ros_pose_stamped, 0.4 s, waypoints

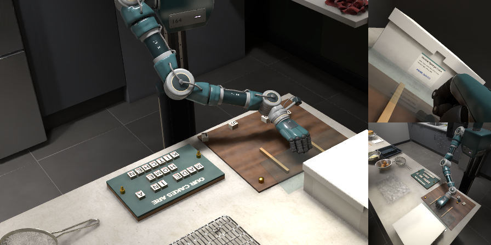R 535 276 15, 44 11 -89, 86 21 46, 0, tips 17 38 106, 20 42 64, 5 40 64, -10 40 66, -21 39 60. Base. Camera 1938 -491 1268, -80 20 -57, 29 95 -7
pose: {position: {x: 0.5351, y: 0.2765, z: 0.0151}, orientation: {x: 0.600, y: 0.765, z: 0.186, w: 0.144}}
gripper: {position: 0.0000}
thumb: {thumb_x: 0.0170, thumb_y: 0.0377, thumb_z: 0.1059}
index: {index_x: 0.0202, index_y: 0.0420, index_z: 0.0636}
middle: {middle_x: 0.0054, middle_y: 0.0402, middle_z: 0.0642}
ring: {ring_x: -0.0097, ring_y: 0.0402, ring_z: 0.0659}
little: {little_x: -0.0214, little_y: 0.0392, little_z: 0.0597}
base: {forward: 0.0000, left: 0.0000, turn_left: 0.000}

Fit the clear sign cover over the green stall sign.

pose: {position: {x: 0.5403, y: 0.2770, z: 0.0160}, orientation: {x: 0.595, y: 0.758, z: 0.212, w: 0.161}}
gripper: {position: 0.0005}
thumb: {thumb_x: 0.0175, thumb_y: 0.0376, thumb_z: 0.1061}
index: {index_x: 0.0202, index_y: 0.0413, index_z: 0.0641}
middle: {middle_x: 0.0052, middle_y: 0.0405, middle_z: 0.0646}
ring: {ring_x: -0.0098, ring_y: 0.0404, ring_z: 0.0657}
little: {little_x: -0.0209, little_y: 0.0388, little_z: 0.0599}
base: {forward: 0.0001, left: -0.0002, turn_left: 0.000}
